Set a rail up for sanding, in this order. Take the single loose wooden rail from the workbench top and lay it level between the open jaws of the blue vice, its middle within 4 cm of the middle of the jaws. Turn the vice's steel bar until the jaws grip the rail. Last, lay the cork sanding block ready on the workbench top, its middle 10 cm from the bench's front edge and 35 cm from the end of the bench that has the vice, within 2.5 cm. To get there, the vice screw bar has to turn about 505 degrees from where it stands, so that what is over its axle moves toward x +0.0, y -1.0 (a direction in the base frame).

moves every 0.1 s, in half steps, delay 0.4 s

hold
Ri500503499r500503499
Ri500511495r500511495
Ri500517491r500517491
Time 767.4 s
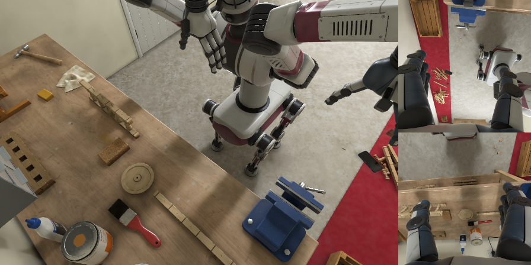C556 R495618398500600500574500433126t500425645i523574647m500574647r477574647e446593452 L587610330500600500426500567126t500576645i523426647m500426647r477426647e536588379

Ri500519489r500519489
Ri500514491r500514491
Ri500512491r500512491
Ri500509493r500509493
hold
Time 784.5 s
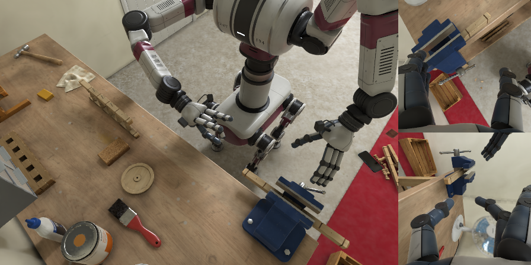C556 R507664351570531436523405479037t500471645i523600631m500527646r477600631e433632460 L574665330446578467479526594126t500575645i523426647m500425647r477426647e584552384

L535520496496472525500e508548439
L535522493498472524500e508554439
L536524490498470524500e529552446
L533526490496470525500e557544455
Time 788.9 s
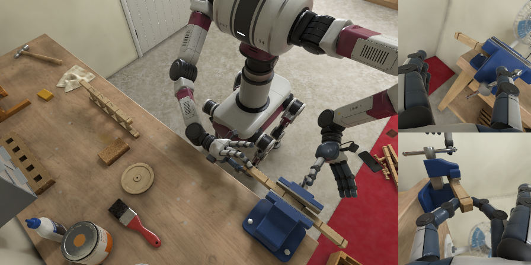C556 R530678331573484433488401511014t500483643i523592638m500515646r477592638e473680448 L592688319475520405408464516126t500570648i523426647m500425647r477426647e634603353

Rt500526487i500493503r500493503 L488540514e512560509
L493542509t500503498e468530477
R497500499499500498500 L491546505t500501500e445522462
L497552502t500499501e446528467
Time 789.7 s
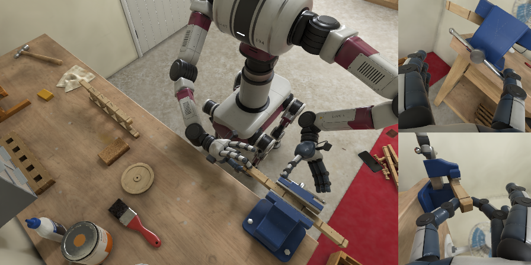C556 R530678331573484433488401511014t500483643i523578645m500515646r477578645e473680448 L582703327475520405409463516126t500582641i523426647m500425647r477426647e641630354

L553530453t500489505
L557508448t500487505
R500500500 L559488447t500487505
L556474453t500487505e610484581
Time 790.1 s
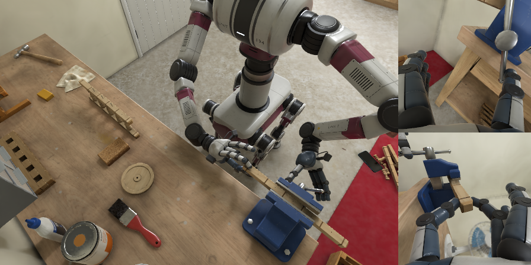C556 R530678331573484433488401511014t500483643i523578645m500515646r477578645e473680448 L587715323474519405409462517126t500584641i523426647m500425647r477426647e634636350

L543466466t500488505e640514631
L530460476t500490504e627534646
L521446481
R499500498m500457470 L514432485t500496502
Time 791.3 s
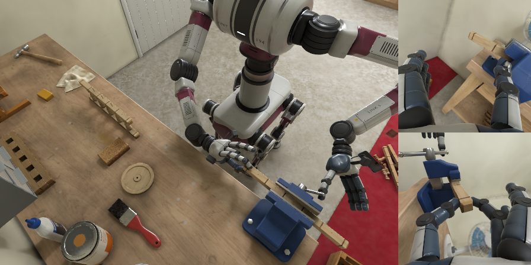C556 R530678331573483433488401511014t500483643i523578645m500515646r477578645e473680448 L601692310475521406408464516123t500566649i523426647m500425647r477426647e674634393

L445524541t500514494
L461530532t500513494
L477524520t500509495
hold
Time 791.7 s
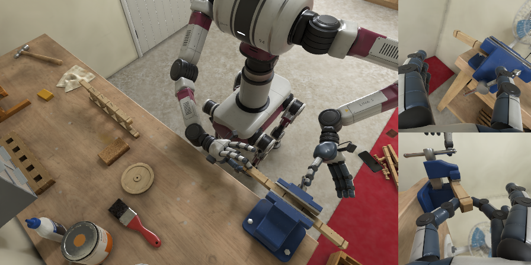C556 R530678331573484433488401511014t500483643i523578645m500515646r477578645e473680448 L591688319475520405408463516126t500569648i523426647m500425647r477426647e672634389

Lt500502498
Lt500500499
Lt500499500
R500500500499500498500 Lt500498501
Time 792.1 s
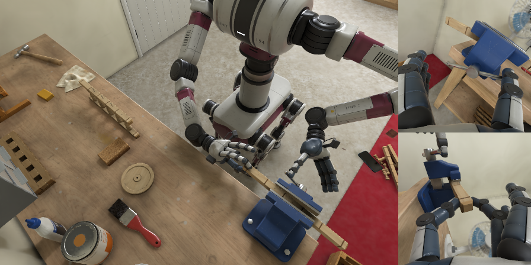C556 R530678331572484433488401511014t500483643i523578645m500515646r477578645e473680448 L584692324475520405409463517126t500581642i523426647m500425647r477426647e663633374

R500506500493500492500 Lt500498501
R499514498488500488500t500525488m500457469 Lt500497502
R499516498487500486500 Lt500496502
R500514500487500486500 Lt500496502
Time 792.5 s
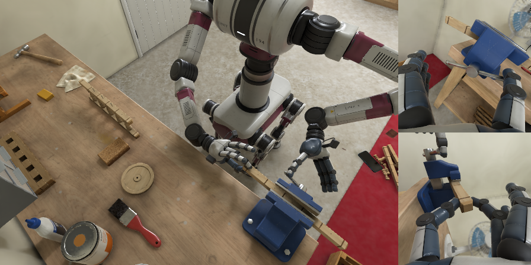C556 R530678331572483433488401511014t500483643i523578645m500515646r477578645e473680448 L584692324475520405409463517126t500581642i523426647m500425647r477426647e662633373

R500508500492500491500 Lt500496502
R502502499
Lt500497502
Lt500498501
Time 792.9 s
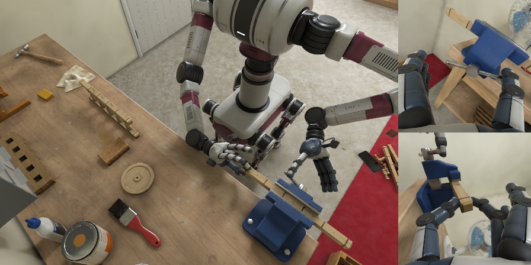C556 R529680331571473435480404518014t500483643i523578645m500515646r477578645e479682447 L584693324475520405409463517126t500578643i523426647m500425647r477426647e662633373

hold
L495510503
L489522509
L487540510
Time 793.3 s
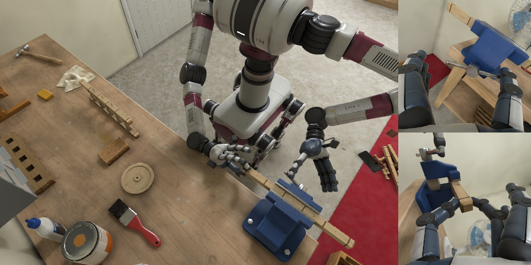C556 R530681330570470435478405520014t500483643i523578645m500515646r477578645e483683446 L584693324475520405409463517126t500575645i523426647m500425647r477426647e662633373

L488556507
L495566503t500501500
L502570496t500501500
R500498500 L515566486
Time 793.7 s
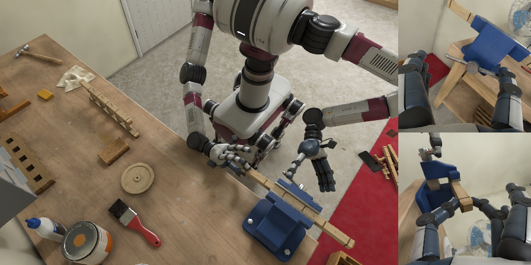C556 R530681330570470435478404520014t500483643i523578645m500515646r477578645e483683446 L582695325474520405409462517126t500574646i523426647m500425647r477426647e658633368

L527558475
L536548467t500496501
L544536460
L543522463t500493502
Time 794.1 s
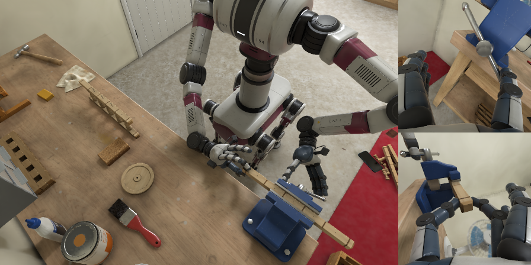C556 R530681330570470435478404520014t500483643i523578645m500515646r477578645e483683446 L582708325474520405409462517126t500578644i523426647m500425647r477426647e640634353

L537510469t500492503
Rt500525489m500456468 L526504478t500491504
Lt500486507
Lt500481509
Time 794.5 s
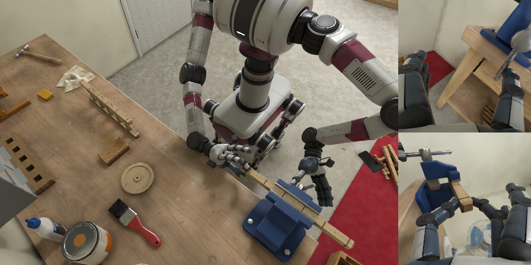C556 R529681330570470435478404520014t500483643i523578645m500515646r477578645e483683446 L589717318474520406409463518126t500581642i523426647m500425647r477426647e637637352

Lt500477511
Lt500474511
Rt500519492m500467480 L509500495t500472512
Rt500506498m500489496 L499500503t500470512
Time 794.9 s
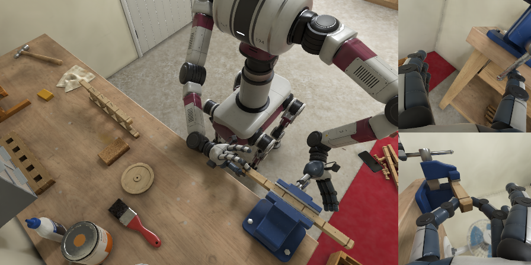C556 R529681330570470435478404520014t500483643i523578645m500515646r477578645e483683446 L592718316473520406409464519126t500588638i523426647m500425647r477426647e640635354

R503500501500500500500t500499500m500501500 L491500512t500469512
R503500501505500504500t500498500m500502500 L490498522t500470510
R498498504508500509500t500497500m500503500 L494496529t500474508
R477494520510500513500t500495500i500502499m500504499r500502499 L507496535t500479505
R455490538513500511500t500484501i500512494m500514500r500512494 L520494534t500486503
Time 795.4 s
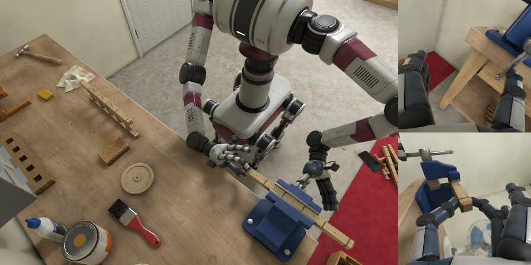C556 R529681330570470435478404520015t500482644i523578645m500515646r477578645e483683446 L591717316472519406409464519126t500583641i523426647m500425647r477426647e639636353

R442478548520504507500t500473500i500514492m500521500r500514492 L530488536t500502500
R442462551527508503500t500470500i500517490m500527500r500517490 L541482530t500517496
R448452546530510499500t500471500i500512492m500528500r500512492 L548470507t500519495
R454448541529510494500t500472500i500509494m500529499r500509494 L547464489t500515495
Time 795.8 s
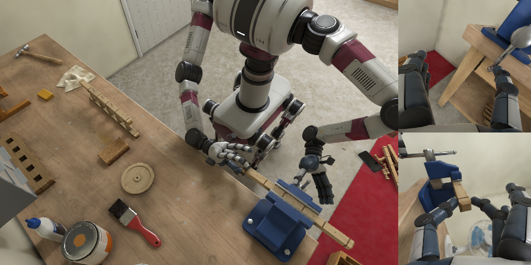C556 R528680332572478434484402515022t500479644i523578645m500519647r477578645e476683449 L590717322474520406408464517117t500560650i523426647m500425647r477426647e638637352

R455444538533510492500t500473500i500507494m500528499r500507494e446454515 L548462479t500509496e641494661
R450444537534512491500t500484501e407378524 L549458473e607492651
R437446535539516491500t500492500 L548458472
R422454529542518492500t500495499i500502498m500503500r500502498 L538464473
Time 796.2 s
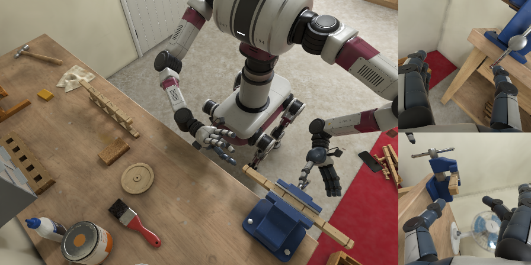C556 R516674342568493427487401498075t500451645i523595635m500545647r477595635e452676460 L598713327475520405408463517124t500567649i523426647m500425647r477426647e649634360

R428456524537514492500t500497499 L525478483
R428462516537512492500 L510492494
R421466512537514492500
R419468508535514493500
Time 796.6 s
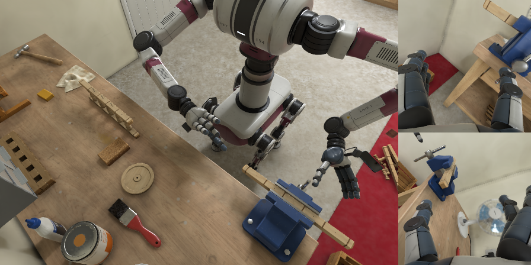C556 R506663350562507422480405476126t500428646i523601630m500572646r477601630e434652466 L608705322475520405409463516126t500575645i523426647m500425647r477426647e672632389

R419470508535514493500
R418470506535514493500
R417470505535514493500 L500500500
R418470506537514492500
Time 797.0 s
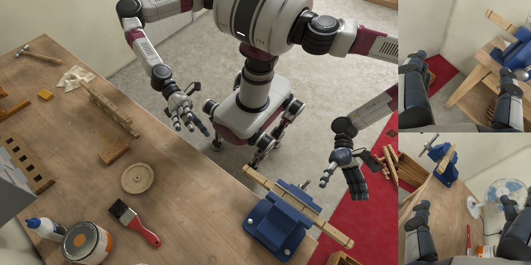C556 R489655354554524420470416454126t500425645i523602629m500573646r477602629e426623472 L611702320475520405409463517126t500576645i523426647m500425647r477426647e674630394

R418472506537514492500
R418472506536514495500
R421474504534512494500
R429474505531512493500
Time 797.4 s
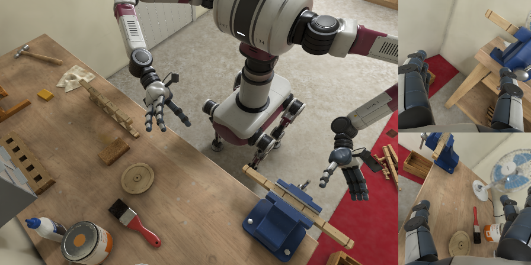C556 R472649356548541423459432438126t500425645i523602629m500573646r477602629e429600475 L611702320475520405409463517126t500576645i523426647m500425647r477426647e674630393

R453484502521508497500
R480494502
hold
hold
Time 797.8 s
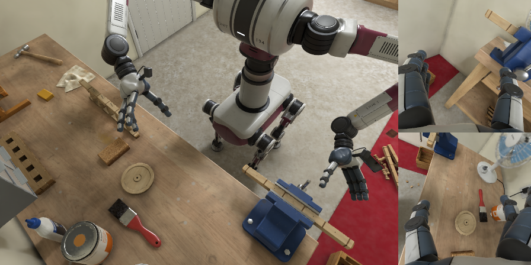C556 R454643357544558431449453428126t500425645i523602629m500573646r477602629e436586473 L611702320475520405409463517126t500576645i523426647m500425647r477426647e674630394

hold
R501506497 L500504500
R498522497502500499500e493516495 L500516500501500497500e494508494
R498542497e484528493 L500534500e489518490
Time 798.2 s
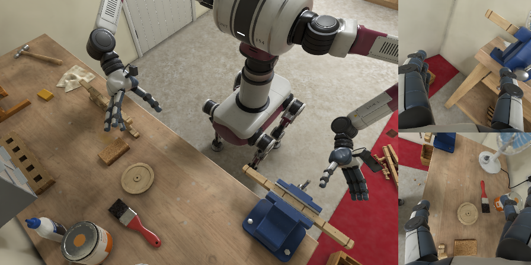C556 R448641358543563436446461426126t500425645i523602629m500573646r477602629e439584471 L611702320475520405409463517126t500576645i523426647m500425647r477426647e674630394

R495560496503500498500e475538494 L500550500502500499500e486528488
R495562496e473540493 L500558500502500499500e482534481
R500554500e474538495 L501552502e481532483
R502550499499500498500e475534496 L500550500e483532487
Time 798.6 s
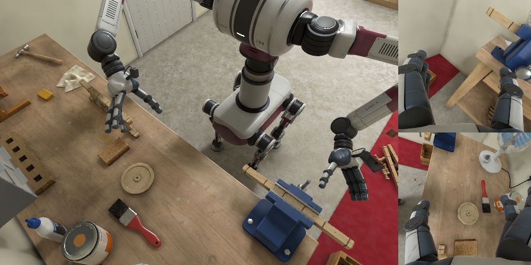C556 R448645358543564436446461425126t500425645i523602629m500573646r477602629e438585470 L611704320475521406408464517126t500576645i523426647m500425647r477426647e674630393

R500544500e476534498 L500546500e483532491
R501540502500500500500e477532500 L500542500e484530493
R503532501e480528502 L500538500e484530493
R504524502498500501500e483524503 L500534500498500501500e486528496
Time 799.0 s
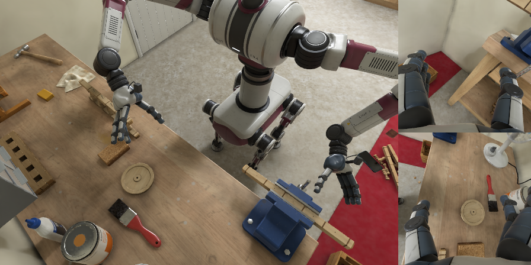C556 R447658357543564437446463425126t500425645i523602629m500573646r477602629e433593469 L611716320475522406408465516126t500576645i523426647m500425647r477426647e670637389

R504514502e488518507 L499524498498500504500e489522504
R503498505497498502500e496506509 L498506497e493512511
R502490503e501498506
Re503496501 L501498502498500501500
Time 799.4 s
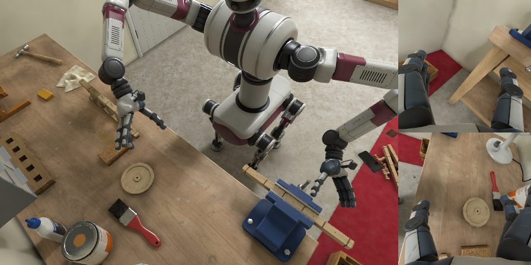C556 R448666357543564436445462425126t500425645i523602629m500573646r477602629e428600469 L611725320475522406408465516126t500576645i523426647m500425647r477426647e666644387

L501502502
hold
L500502500
hold
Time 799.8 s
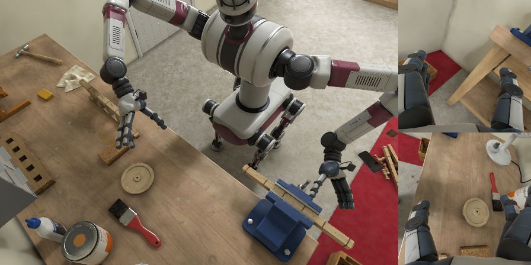C556 R448666358543563435446460426126t500425645i523602629m500573646r477602629e427602471 L611726320475520405409463516126t500576645i523426647m500425647r477426647e665647389

R497500495e495508496
R489498485503496501500e494514490
R482494478504494500500e489526477
R474492471506492499500e487534473
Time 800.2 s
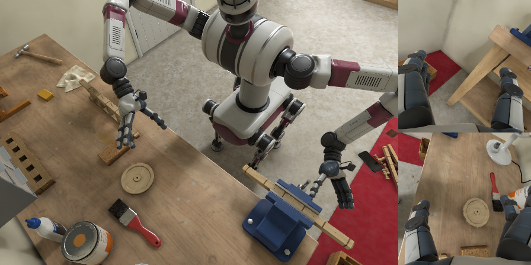C556 R448666358543563435446460426126t500425645i523602629m500573646r477602629e427602470 L611727320475520405409463517126t500576645i523426647m500425647r477426647e665647388

R459492470506494499500e485544467 Le500502500
R443502471510496497500e482554462
R429504474512500497500e484558461
R419516485517504497500e484566461
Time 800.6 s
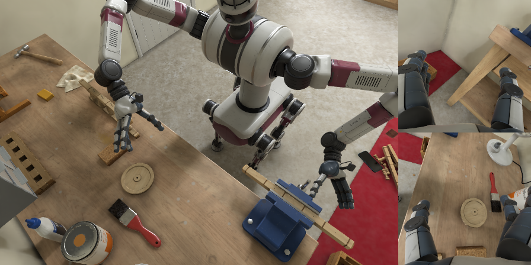C556 R446665355545565438449462423126t500425645i523602629m500573646r477602629e426605468 L611727320475520405409463517126t500576645i523426647m500425647r477426647e665647388

R410526497521508497500e486570464
R405540512525514495500e488566468
R406546522525516492500e493562472
R418548530525518492500e495558475
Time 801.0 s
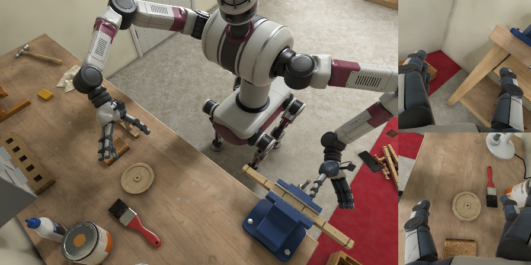C556 R433665349547569445450469419126t500425645i523602629m500573646r477602629e422615460 L611727320475520405409463517126t500576645i523426647m500425647r477426647e665647389

R431550533524516493500e496550481
R448540530519514493500e497538488
R468528524513510495500
R485516511508504498500
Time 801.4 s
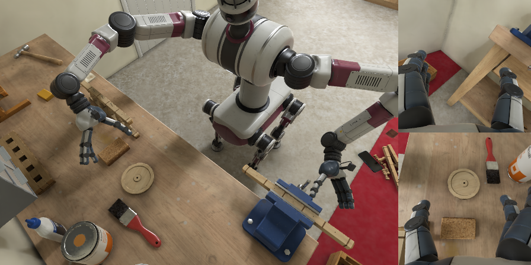C556 R413673353546575453441487420126t500425645i523602629m500573646r477602629e420629453 L611727320475520405409463517126t500576645i523426647m500425647r477426647e665647388

R495504503
hold
hold
hold
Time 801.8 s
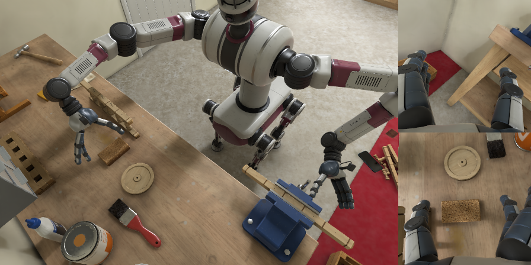C556 R404681359546578459434500425126t500425645i523602629m500573646r477602629e419638450 L611727320475520405409463517126t500576645i523426647m500425647r477426647e665647388

R501518506
R498536513
R496552516500502500500
R496556514
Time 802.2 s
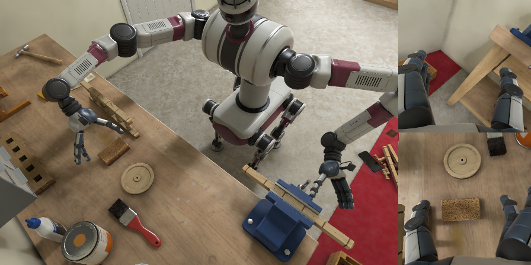C556 R403681359546579459434500425126t500425645i523602629m500573646r477602629e420638449 L611727320475520405409463517126t500576645i523426647m500425647r477426647e665647388

R498558513
R498558513
R498548508
R500534504
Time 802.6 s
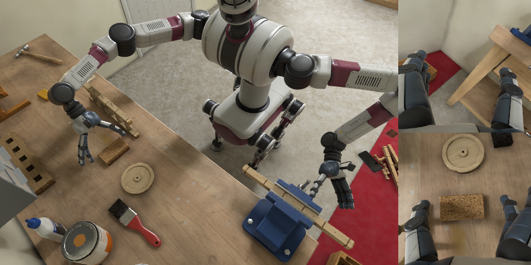C556 R403689361546579459433500425126t500425645i523602629m500573646r477602629e417640453 L611727320475520405409463517126t500576645i523426647m500425647r477426647e665647388

R501518502
hold
R500500500
hold
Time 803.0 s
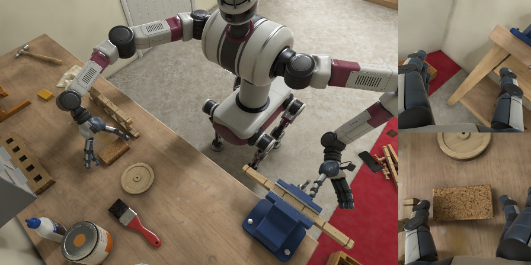C556 R403700363546579459433500425126t500425645i523602629m500573646r477602629e415645456 L611727320475520405409463517126t500576645i523426647m500425647r477426647e665647388

hold
Rt500506500m500495500
hold
Rm500495500
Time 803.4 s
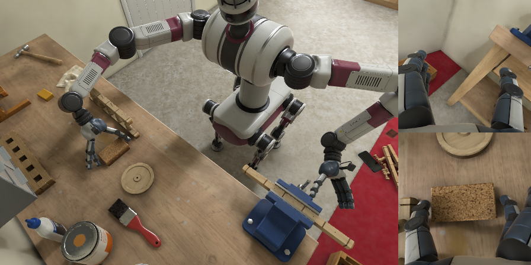C556 R403702364546579459433500425126t500425645i523602629m500573646r477602629e415646456 L611727320475520405409463517126t500576645i523426647m500425647r477426647e665647388

Rt500504500m500495500
Rt500503500m500495500
Rt500503500m500495500
Rt500503500m500496500
Rt500503500m500496500
Rt500503500m500496500
Rt500500501m500499500
Rt500504501i500499501m500492501r500499501
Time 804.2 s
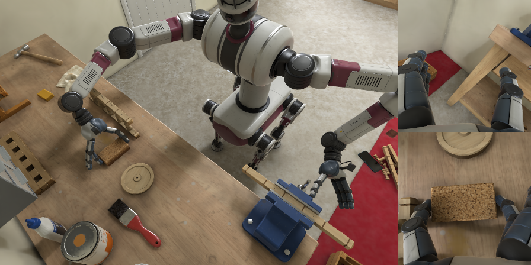C556 R403702364546579459433500425110t500434645i523602629m500562647r477602629e415646456 L611727320475520405409463517126t500576645i523426647m500425647r477426647e665647388

Rt500510502i500497503m500483502r500497503
Rt500515502i500494505m500477501r500494505
Ri500494505r500494505
Rt500515502i500494505m500477501r500494505
Ri500494505r500494505
Ri500493505m500476501r500493505
Ri500493504r500493504
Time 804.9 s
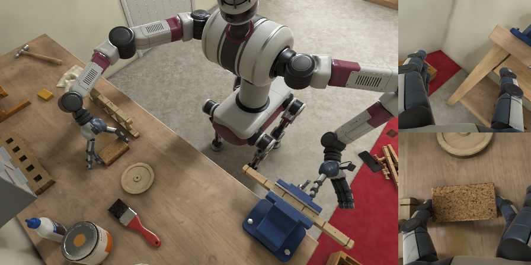C556 R403702364546579459433500425105t500436645i523600631m500559647r477600631e415646456 L611727320475520405409463517126t500576645i523426647m500425647r477426647e665647388

Ri500493504r500493504
Ri500493504r500493504
Ri500493504r500493504
R500496500i500493504r500493504
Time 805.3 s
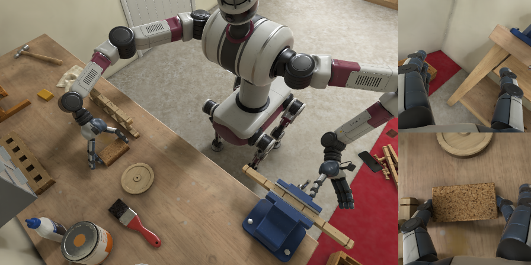C556 R403702364546579459433500425104t500437645i523593637m500559647r477593637e415646456 L611727320475520405409463517126t500576645i523426647m500425647r477426647e665647388

R502478499i500493503r500493504e500496500
R508456493r500493503e502486499
R529436478
R550432463
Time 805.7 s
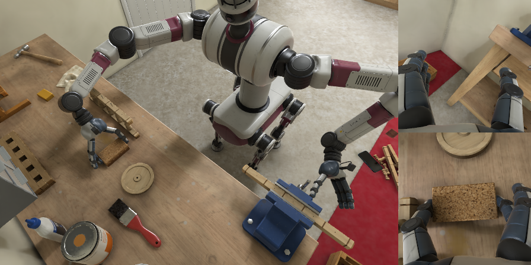C556 R403702364546579459433500426104t500437645i523585642m500559647r477586641e415646456 L611727320475520405409463517126t500576645i523426647m500425647r477426647e665647388

R569436452
R580448451
R592466455
R599482458
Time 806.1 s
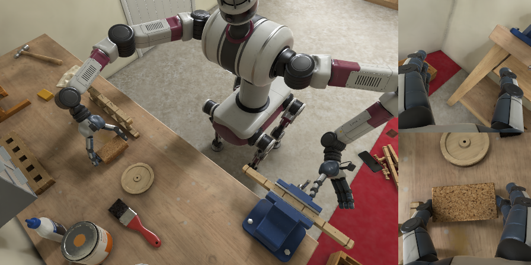C556 R405694362546579459433500426104t500437645i523578645m500559647r477578645e415642456 L611727320475520405409463517126t500576645i523426647m500425647r477426647e665647388

R603494463e514486485
R605500466
R605504466
R605502466
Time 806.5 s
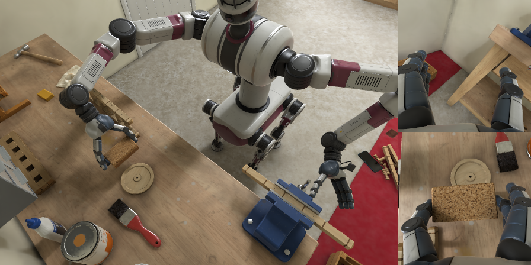C556 R422683352545579459433500426104t500437645i523578645m500559647r477578645e419634451 L611727320475520405409463517126t500576645i523426647m500425647r477426647e665647388

R605504466
R605502466e532492463
R605502466e537492460
R605506466
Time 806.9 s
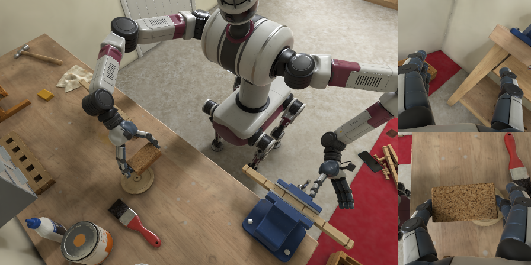C556 R444682344545579459433500426104t500437645i523578645m500559647r477578645e423631447 L611727320475520405409463517126t500576645i523426647m500425647r477426647e665647388

R605508466
R603514463
R594530459
R583546456
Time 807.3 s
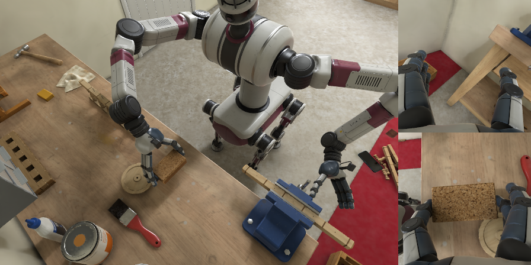C556 R466683336546579459433500425104t500437645i523578645m500559647r477578645e431628438 L611727320475520405409463517126t500576645i523426647m500425647r477426647e665647388

R571558456e551544452
R557560459
R536554474
R516540488
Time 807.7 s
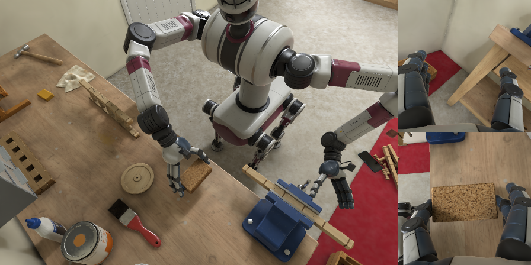C556 R488687328546579460433500425104t500437645i523578645m500559647r477578645e442627428 L611727320475520405409463517126t500576645i523426647m500425647r477426647e665647388

R502522496
R500510500
hold
hold
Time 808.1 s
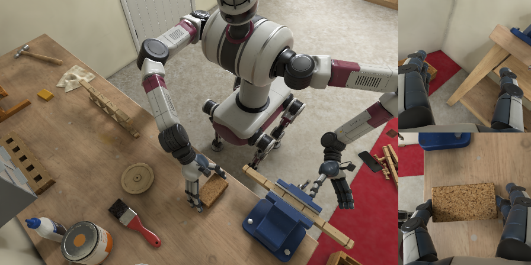C556 R500699320546579460434501425104t500437645i523578645m500559647r477578645e452636419 L611727320475520405409463517126t500576645i523426647m500425647r477426647e665647389

hold
R497506499t500507501m500488501
Rt500499500m500500501r500501500
Rt500498500m500502500r500501500
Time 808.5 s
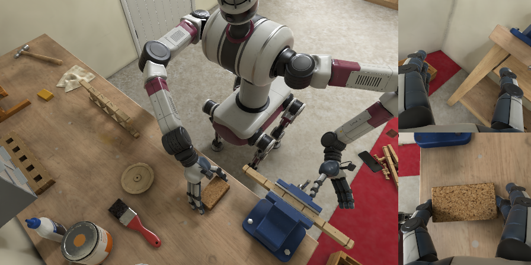C556 R501701320545579459433499425104t500437645i523578645m500559647r477579644e453637418 L611727320475520405409463517126t500576645i523426647m500425647r477426647e665647388

Rt500497500m500503500r500501500
Rt500497501m500503500r500499500
R498502501t500492501i500507497m500510500r500505497
R494486506t500493500i500516492r500511494
R487466510i500515492m500507500r500515491
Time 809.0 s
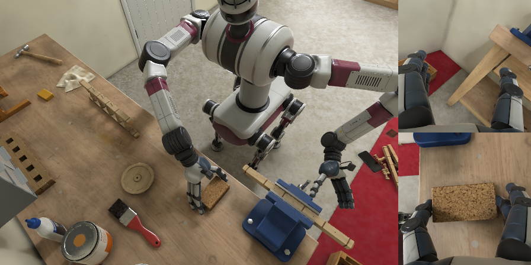C556 R501701320545579458433498425108t500435645i523578645m500561647r477580644e453637418 L611727320475520405409463517126t500576645i523426647m500425647r477426647e665647388

R481440518i500513491r500518488
R474426527i500510492m500501500
R467420531i500509493
R463420536r500504497e464456542
